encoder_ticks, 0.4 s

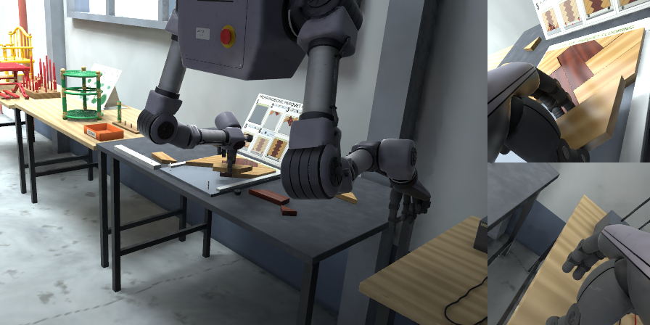R joints -37 21 129 7 -54 16, 292 -333 145, 0 0 -100, 100 0 0, 56, tips 15 11 124, 24 82 125, 5 82 125, -11 40 66, -27 38 59. L joints -21 7 103 -28 -56 60, 345 383 75, 5 5 -100, -71 -70 -7, 44, tips 15 -17 124, 23 -76 125, 5 -76 125, -12 -42 56, -28 -40 51. Torso joints 610. Base. Camera -752 -812 613, 67 68 -30, 73 -68 7
1628,2288,3516,2128,1429,2233,56,15,11,124,24,82,125,5,82,125,-11,40,66,-27,38,59,1806,2130,3219,1727,1409,2727,44,15,-17,124,23,-76,125,5,-76,125,-12,-42,56,-28,-40,51,610,0,0,2048

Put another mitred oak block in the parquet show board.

1629,2286,3516,2127,1428,2231,56,15,11,124,23,82,125,5,82,125,-11,40,66,-27,38,59,1806,2132,3219,1729,1408,2727,29,16,-36,121,22,-66,124,5,-67,123,-11,-41,57,-27,-39,52,610,0,3,2048
